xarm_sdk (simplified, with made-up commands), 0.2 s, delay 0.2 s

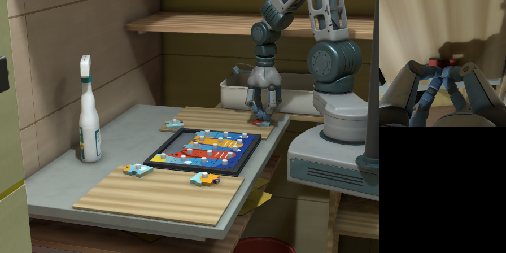R 418 -210 41, 1 0 -100, -57 -82 0, 8, tips 0 -15 156, 13 0 157, 0 13 157, -14 0 157. Base. Camera -466 1528 614, 53 -79 -30, -83 -55 -2
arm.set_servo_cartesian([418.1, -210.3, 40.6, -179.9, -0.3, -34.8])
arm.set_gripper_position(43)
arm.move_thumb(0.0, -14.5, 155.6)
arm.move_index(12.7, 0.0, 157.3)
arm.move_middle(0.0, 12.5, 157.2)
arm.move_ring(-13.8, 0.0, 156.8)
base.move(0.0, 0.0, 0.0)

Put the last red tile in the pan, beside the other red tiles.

arm.set_servo_cartesian([417.7, -208.4, 41.4, -179.8, 0.1, -34.7])
arm.set_gripper_position(123)
arm.move_thumb(0.0, -21.6, 157.5)
arm.move_index(21.7, 0.0, 157.2)
arm.move_middle(0.0, 21.6, 157.0)
arm.move_ring(-21.0, 0.0, 157.5)
